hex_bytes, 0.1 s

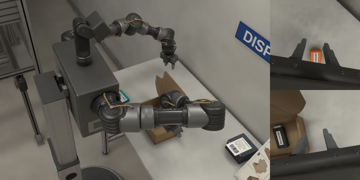R 259 1235 929, 36 91 19, 46 1 -89, 43. L 279 1294 1523, 17 96 20, 77 0 -64, 46. Base. Camera 2260, 3 71 70, 100 -4 0

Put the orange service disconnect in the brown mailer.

8008008008008008009C67428267848198017AC78F800800800
